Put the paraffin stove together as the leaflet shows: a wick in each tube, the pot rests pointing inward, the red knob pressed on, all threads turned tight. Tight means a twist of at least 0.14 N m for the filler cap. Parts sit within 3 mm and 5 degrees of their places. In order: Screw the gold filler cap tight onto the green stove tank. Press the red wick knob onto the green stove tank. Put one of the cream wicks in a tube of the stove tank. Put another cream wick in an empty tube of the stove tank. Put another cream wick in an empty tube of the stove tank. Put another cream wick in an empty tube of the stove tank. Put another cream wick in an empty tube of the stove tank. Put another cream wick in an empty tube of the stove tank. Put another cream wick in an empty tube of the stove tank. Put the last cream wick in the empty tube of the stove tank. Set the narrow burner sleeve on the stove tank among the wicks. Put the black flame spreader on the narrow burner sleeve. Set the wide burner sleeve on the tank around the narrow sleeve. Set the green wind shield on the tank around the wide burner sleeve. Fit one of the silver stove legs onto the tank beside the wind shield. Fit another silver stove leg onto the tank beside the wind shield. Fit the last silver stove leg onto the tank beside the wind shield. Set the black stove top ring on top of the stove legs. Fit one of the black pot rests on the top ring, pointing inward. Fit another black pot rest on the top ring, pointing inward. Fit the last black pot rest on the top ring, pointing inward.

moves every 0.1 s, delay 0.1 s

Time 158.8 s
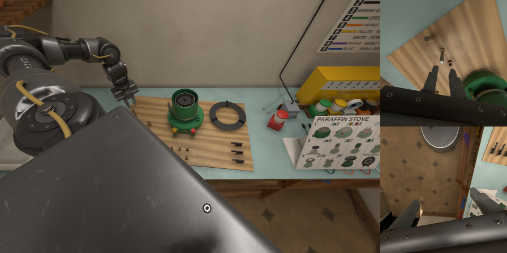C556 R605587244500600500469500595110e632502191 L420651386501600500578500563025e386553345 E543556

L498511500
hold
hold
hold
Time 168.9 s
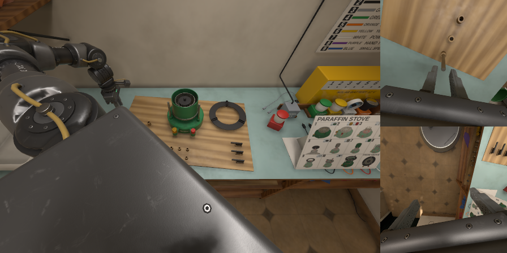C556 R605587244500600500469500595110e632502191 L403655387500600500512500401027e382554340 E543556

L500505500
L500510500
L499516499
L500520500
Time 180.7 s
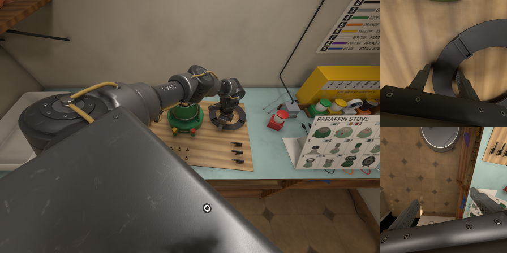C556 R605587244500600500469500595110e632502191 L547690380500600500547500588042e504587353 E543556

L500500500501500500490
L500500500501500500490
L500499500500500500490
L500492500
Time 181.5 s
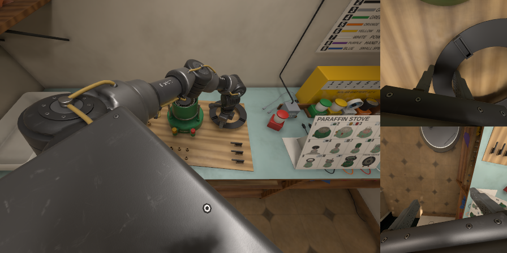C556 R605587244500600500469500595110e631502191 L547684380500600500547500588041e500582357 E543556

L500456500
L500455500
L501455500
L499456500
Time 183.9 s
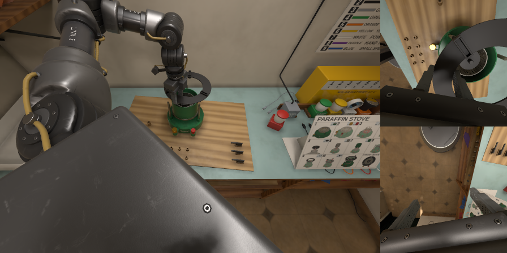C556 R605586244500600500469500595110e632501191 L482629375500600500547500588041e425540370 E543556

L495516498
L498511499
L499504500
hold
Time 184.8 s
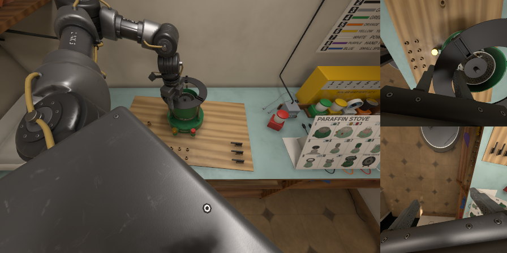C556 R605587244500600500469500595110e632501191 L480635374500600499547501588041e424542370 E543556

L500504500
L500505500
L500505500500500500500
L501504500
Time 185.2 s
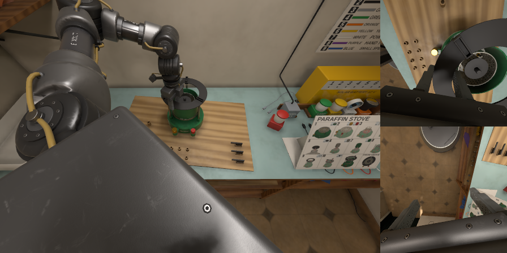C556 R605587244500600500469500595110e632501191 L480637374500600499547501588041e425543370 E543556

L501504500
L501505500500500500500
L500505500
L500505500
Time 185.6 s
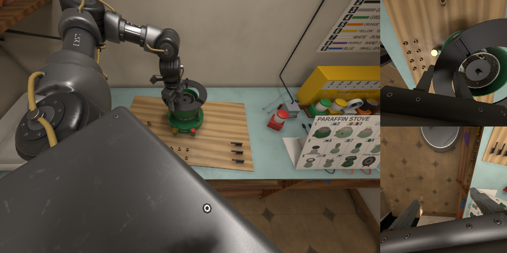C556 R605587244500600500469500595110e631501191 L480639374499600498547502588041e426544370 E543556

L500504500
L500504500
L500505500
L500505500
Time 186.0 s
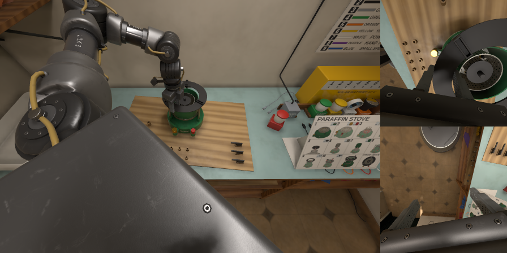C556 R605587244500600500469500595110e632501191 L480641374499600498547502588041e427545371 E543556

L501504500
L500503499
hold
L499501499
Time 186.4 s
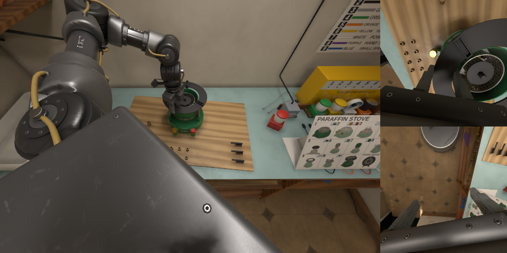C556 R605587244500600500469500595110e631501191 L480643374500600499547501588041e427546371 E543556

hold
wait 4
L500501500
hold
hold
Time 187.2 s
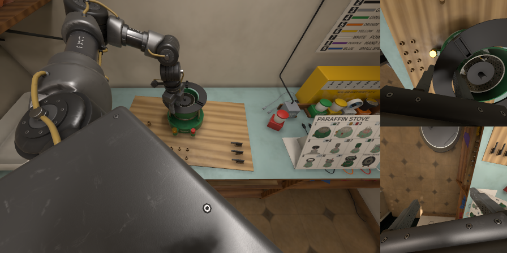C556 R605587244500600500469500595110e632501191 L480643374500600500547500588041e427546371 E543556

L499493499
L499485499e502491499
L501480501e500487499
L501480500e498491498
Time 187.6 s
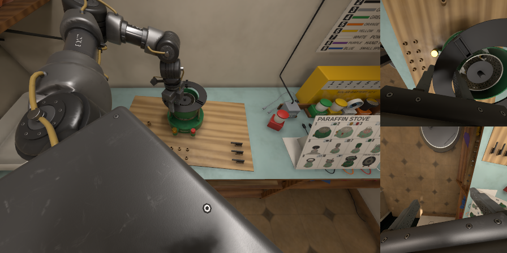C556 R605587244500600500469500595110e632501190 L480640374499600498547503588041e427545370 E543556

L500488499e499496498
hold
hold
L500499501
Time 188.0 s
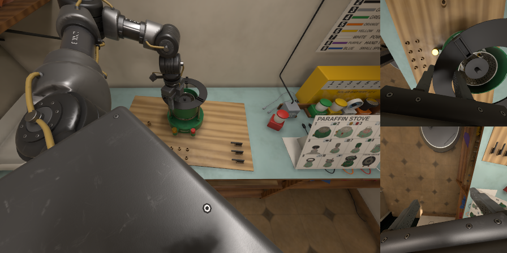C556 R605586244500600500469500595110e631501191 L480636374499600498547503588041e426542370 E543556

hold
L501501500
L500503499
L500505500502500499500
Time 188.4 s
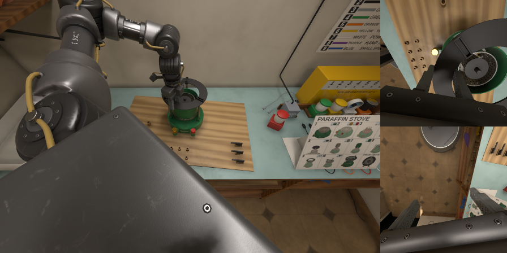C556 R605586244500600500469500595110e632501191 L480636374499600498547502588041e426542370 E543556

L500505500
L500505500
L500505500502500499500
L500505500
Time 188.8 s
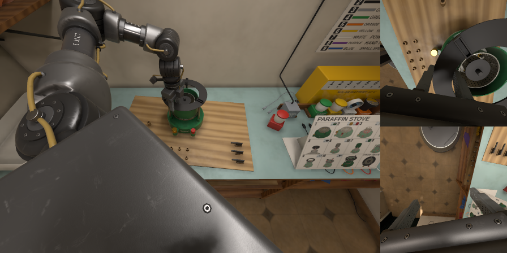C556 R605586244500600500469500595110e632501191 L480639374500600499547501588041e426543370 E543556

L500504499
L500504500
L500505500
L500505500
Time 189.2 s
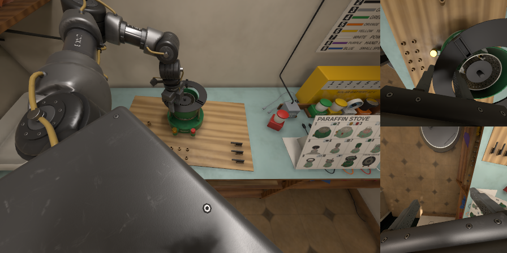C556 R605586244500600500469500595110e631501191 L480641374500600500547500588041e426544370 E543556

L500505500
L500505500
L500503500
L500499499
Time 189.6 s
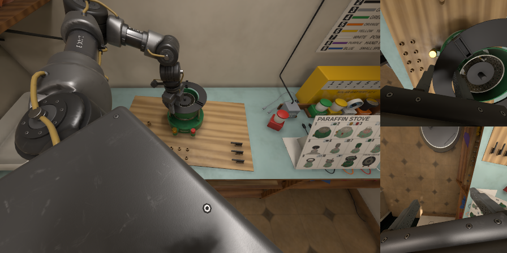C556 R605587244500600500469500595110e631501191 L480643374500600501547499588041e426546371 E543556

hold
hold
hold
hold
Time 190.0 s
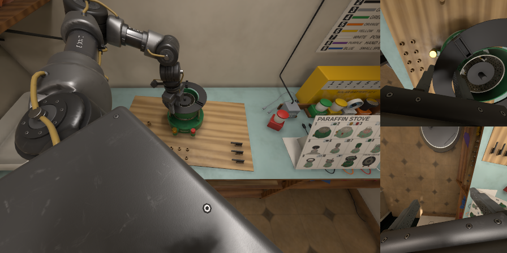C556 R605586244500600500469500595110e632501191 L480643374500600500547500588041e426546370 E543556

hold
L500500500500500500512
hold
hold
hold
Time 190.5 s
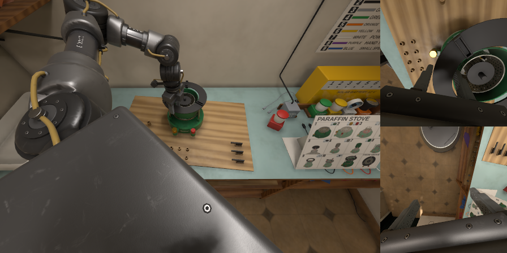C556 R605586244500600500469500595110e631501191 L480643374500600500547500588053e426546371 E543556

L500498500
L500489500
L500479499
L503472498500503500497
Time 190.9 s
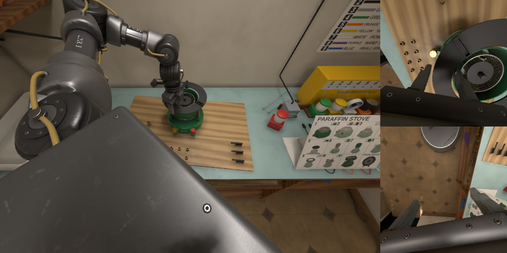C556 R605586244500600500469500595110e631501191 L480642374500600500547500588053e426545370 E543556

L508471495500508500500
L516481491500516501500
L525496486500524501489
L532508483500530500500e535498509
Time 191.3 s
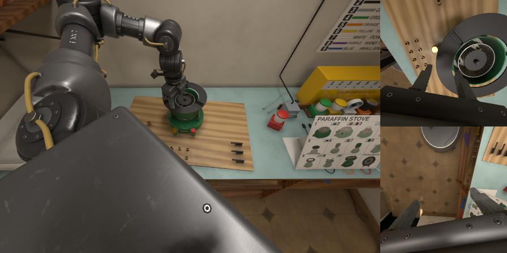C556 R605586244500600500469500595110e632501191 L484631372500600500557500582050e428540371 E543556

L534515482500532500495e541500508
L534518481499533500500
L535518481500534500495
L535517481500535500500
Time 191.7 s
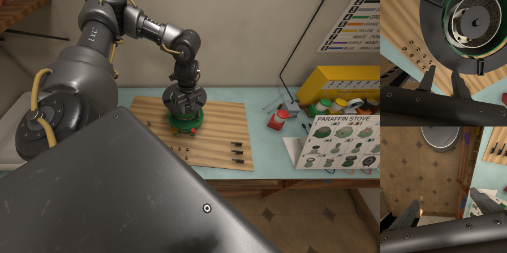C556 R605586244500600500469500595110e631501191 L499637363499600500591501542031e449541374 E543556

L535517483500534499496
L536518485500534499500e545508498
L536518486500533500500
L537518486500534500500
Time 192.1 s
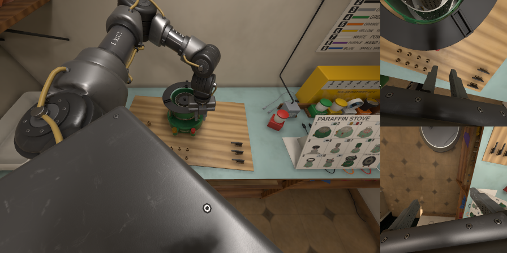C556 R605587244500600500469500595110e632501191 L514645357499600500600501492027e468546374 E543556

L537517488500534499496
L538517490500534499500
L538517491500534500500
L537517493500534500500e541508486
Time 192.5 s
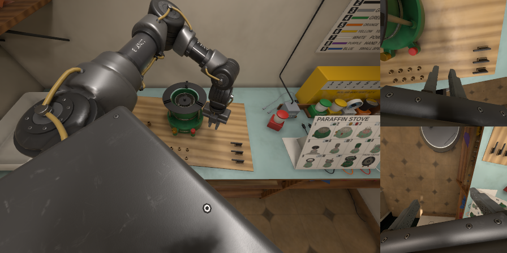C556 R605587244500600500469500595110e632502191 L529652352500600500587500450023e482549371 E543556

L538518495500534499500e540506484
L540518496500534499500e539507481
L539517497500534499500
L539518497500534499500
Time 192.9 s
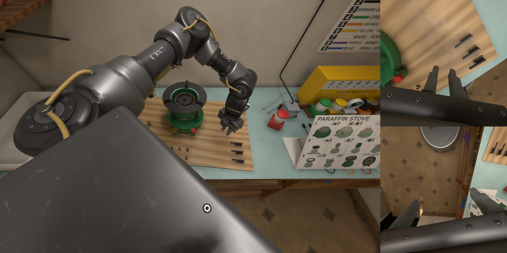C556 R605586244500600500469500595110e631501191 L545659350499600500552500414023e499552364 E543556

L539520497500533499500
L535528497501530500500e530528474
L530536498501526500500e525537473
L518537499500516499500e514537480
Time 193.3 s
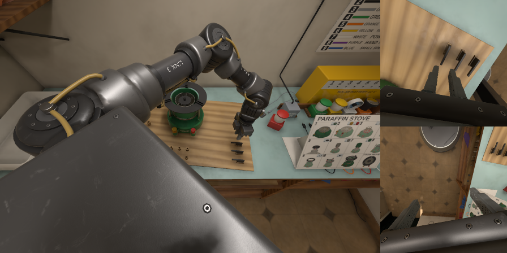C556 R605586244500600500469500595110e631501191 L561669349499600500506500400023e514560354 E543556

L508530500500508499500e508528486
L501517501e502516494
L499506500
hold
